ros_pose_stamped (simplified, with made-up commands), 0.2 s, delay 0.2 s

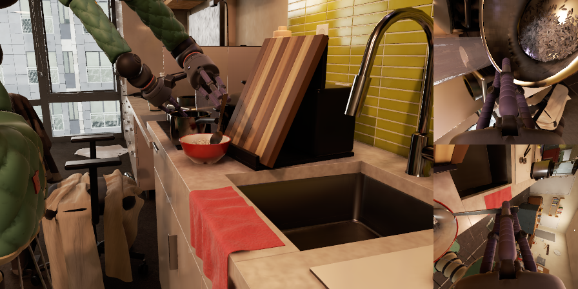R 613 -84 1099, 18 -85 -50, 46 -37 81, 19. L 588 286 1005, 70 21 -68, -34 -74 -58, 14. Camera 353 -933 1205, 27 93 -24, 96 -28 0
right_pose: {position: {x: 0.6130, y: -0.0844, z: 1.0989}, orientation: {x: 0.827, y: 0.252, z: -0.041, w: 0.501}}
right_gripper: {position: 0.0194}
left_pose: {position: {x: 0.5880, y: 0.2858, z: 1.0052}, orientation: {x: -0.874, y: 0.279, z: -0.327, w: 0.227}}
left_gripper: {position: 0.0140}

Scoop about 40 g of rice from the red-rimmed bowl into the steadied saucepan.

right_pose: {position: {x: 0.6196, y: -0.0828, z: 1.0464}, orientation: {x: 0.855, y: 0.271, z: 0.024, w: 0.441}}
right_gripper: {position: 0.0002}
left_pose: {position: {x: 0.5885, y: 0.2864, z: 1.0045}, orientation: {x: -0.873, y: 0.279, z: -0.323, w: 0.235}}
left_gripper: {position: 0.0075}
